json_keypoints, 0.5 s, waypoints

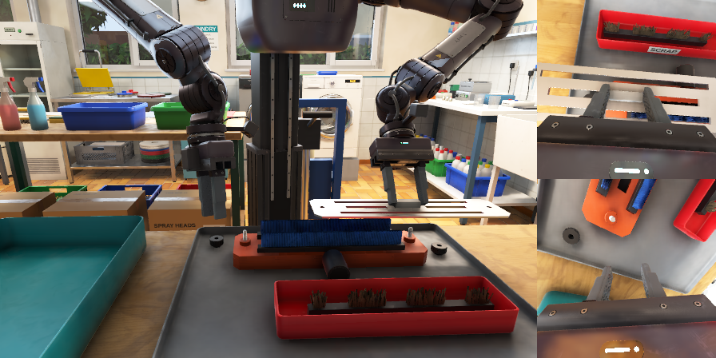R 374 -320 122, 26 -2 -96, 94 23 25, 42. L 464 38 127, 58 -22 -78, -34 -94 1, 49. Base. Camera 945 -440 366, -88 35 -31, 37 93 0
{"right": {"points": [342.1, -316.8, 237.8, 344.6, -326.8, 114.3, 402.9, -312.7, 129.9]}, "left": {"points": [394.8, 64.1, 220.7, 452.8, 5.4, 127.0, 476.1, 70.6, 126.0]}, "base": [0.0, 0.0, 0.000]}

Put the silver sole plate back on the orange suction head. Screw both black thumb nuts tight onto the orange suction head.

{"right": {"points": [329.9, -342.1, 239.0, 333.5, -365.7, 117.4, 390.7, -346.5, 131.2]}, "left": {"points": [356.1, -45.4, 218.8, 415.1, -100.3, 125.0, 434.9, -44.4, 123.6]}}
